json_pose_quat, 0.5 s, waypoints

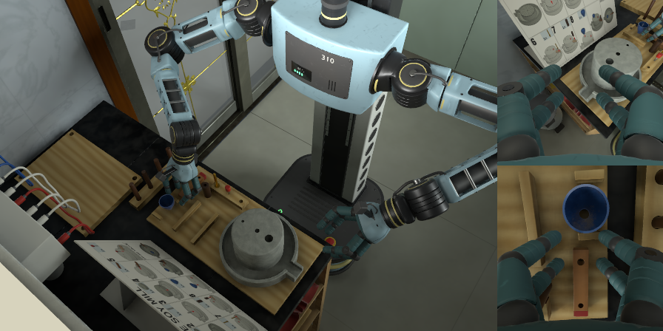R 509 -198 836, 34 -2 -94, -6 -100 1, 40, tips 19 -28 131, 19 28 132, -19 28 131, -19 -28 131. L 474 269 1041, 60 -60 -53, -71 -71 0, 40, tips 19 28 131, 19 -28 131, -19 -28 131, -19 28 131. Base. Camera 891 457 1996, -41 -39 -83, -61 79 -8
{"right": {"position": [0.509, -0.198, 0.836], "rotation": [0.008, 0.985, -0.028, 0.171], "gripper": 0.040, "thumb": [0.019, -0.028, 0.131], "index": [0.019, 0.028, 0.132], "middle": [-0.019, 0.028, 0.131], "ring": [-0.019, -0.028, 0.131]}, "left": {"position": [0.474, 0.269, 1.041], "rotation": [0.184, 0.808, -0.335, 0.448], "gripper": 0.040, "thumb": [0.019, 0.028, 0.131], "index": [0.019, -0.028, 0.131], "middle": [-0.019, -0.028, 0.131], "ring": [-0.019, 0.028, 0.131]}, "base": [0.000, 0.000, 0.000]}

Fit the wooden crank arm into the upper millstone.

{"right": {"position": [0.509, -0.199, 0.832], "rotation": [0.008, 0.985, -0.032, 0.172], "index": [0.019, 0.028, 0.131], "middle": [-0.019, 0.017, 0.131], "ring": [-0.019, -0.017, 0.130]}, "left": {"gripper": 0.039}}
